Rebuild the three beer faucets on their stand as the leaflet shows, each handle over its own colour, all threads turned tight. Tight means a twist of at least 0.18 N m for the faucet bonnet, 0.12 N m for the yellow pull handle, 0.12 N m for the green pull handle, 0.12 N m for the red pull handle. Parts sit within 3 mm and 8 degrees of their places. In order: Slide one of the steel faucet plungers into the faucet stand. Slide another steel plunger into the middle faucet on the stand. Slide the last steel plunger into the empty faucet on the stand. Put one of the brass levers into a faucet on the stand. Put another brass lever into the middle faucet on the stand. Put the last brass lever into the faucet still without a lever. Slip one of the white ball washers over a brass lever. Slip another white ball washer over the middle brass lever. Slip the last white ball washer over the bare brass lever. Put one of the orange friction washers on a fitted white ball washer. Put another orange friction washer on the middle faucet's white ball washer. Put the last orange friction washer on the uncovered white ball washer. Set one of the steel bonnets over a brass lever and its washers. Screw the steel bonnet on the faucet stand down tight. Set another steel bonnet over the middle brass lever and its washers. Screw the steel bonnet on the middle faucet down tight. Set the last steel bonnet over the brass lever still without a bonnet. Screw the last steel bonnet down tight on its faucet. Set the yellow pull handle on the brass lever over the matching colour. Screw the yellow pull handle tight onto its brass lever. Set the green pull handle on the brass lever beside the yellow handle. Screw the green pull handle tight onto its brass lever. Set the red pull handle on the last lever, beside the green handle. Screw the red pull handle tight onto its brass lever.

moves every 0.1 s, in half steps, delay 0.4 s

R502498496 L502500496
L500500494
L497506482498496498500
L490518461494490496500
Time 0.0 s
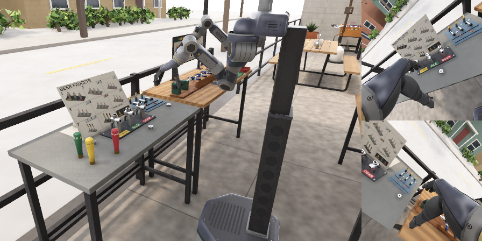C524 R513579677500600500407500536096t515488623i521606624m504606625r487607622l472604602e594574693 L488596573500600500593500464096t515512623i521394624m504394625r487393622l472396602e565592584

L486532439490484493500e475522478
L483544415489478491500e468532466
L485552389487472487500e463536458
L494558365485466485500e461538449
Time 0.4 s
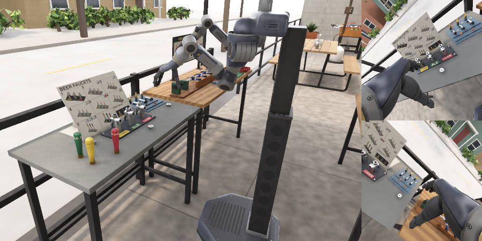C524 R513579677500600500407500536096t515488623i521606624m504606625r487607622l472604602e594574693 L487598569502600498594498467096t515512623i521394624m504394625r487393622l472396602e563593583

L508564344483462483500e464542440
L527566329481458479500e470542432
L549564321481452477500e479540425
L573562318482450475500e489540419
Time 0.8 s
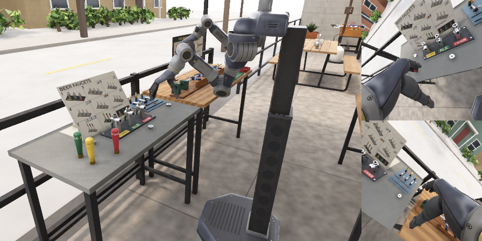C524 R513579677500600500407500536096t515488623i521606624m504606625r487607622l472604602e594574693 L484609545513599489598486489096t515512623i521394624m504394625r487393622l472396602e556601574

L599556320484448473500e501538418
L623548331486446473500e515532421
L642540351488448473500e527526428
L652532373490450475500e536522436
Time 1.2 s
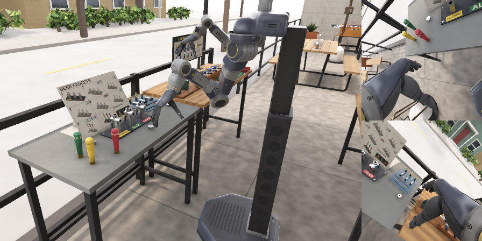C524 R513579676500600500407500536096t515488623i521606624m504606625r487607622l472604602e594574693 L495623506535592485592469526096t515512623i521394624m504394625r487393622l472396602e550610557

L657522396492452475500e541516446
L653514419493456478500e543510457
L640508443493462480500e542508467
L621502461495468484500e540506476
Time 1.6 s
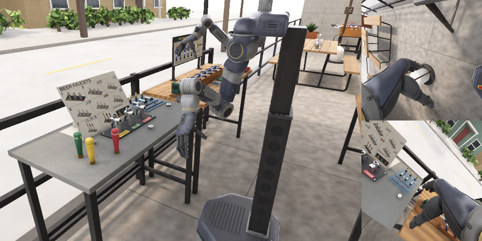C524 R513579676500600500407500536096t515488623i521606624m504606625r487607622l472604602e594574693 L526633473558582496566456562096t515512623i521394624m504394625r487393622l472396602e555616541

L598498476497474488500
L569498486497482490500
L541500493498490494500e516500493
L516500495
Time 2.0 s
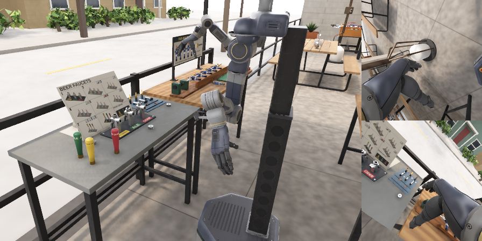C524 R513579676500600500407500536096t515488623i521606624m504606625r487607622l472604602e594574693 L558634461568572513537451579096t515512623i521394624m504394625r487393622l472396602e564618534

hold
hold
hold
hold
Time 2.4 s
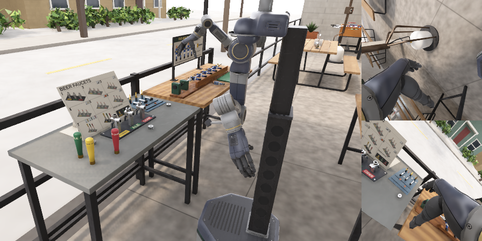C524 R513579676500600500407500536096t515488623i521606624m504606625r487607622l472604602e594574693 L568634459570569519527451583096t515512623i521394624m504394625r487393622l472396602e567618532

hold
hold
L504500498e486500505
Le486498505
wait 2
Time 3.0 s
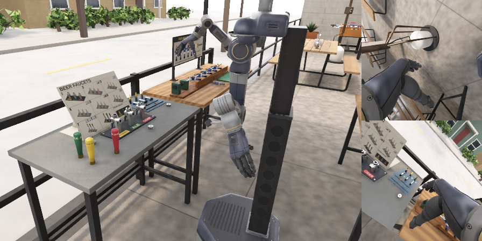C524 R513579676500600500407500536096t515488623i521606624m504606625r487607622l472604602e594574693 L568634459570569518527451583096t515512623i521394624m504394625r487393622l472396602e567618532

hold
B502501500
B508504501
B517509503
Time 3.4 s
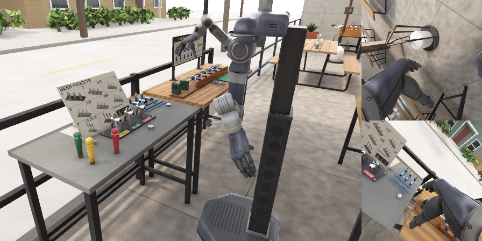C524 R513579676500600500407500536096t515488623i521606624m504606625r487607622l472604602e594574693 L568634459570569518527451583096t515512623i521394624m504394625r487393622l472396602e566617533

B527515504
L490502497 B536519505
B543523506
B549526507
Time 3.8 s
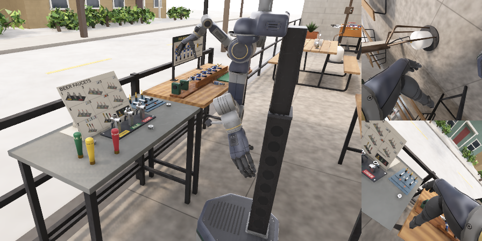C524 R511578676500600500407500536096t515488623i521606624m504606625r487607622l472604602e590574692 L567634459570569519527451583096t515512623i521394624m504394625r487393622l472396602e562617532

R498500500 B553529507
B555530508
B556530508
B555529508
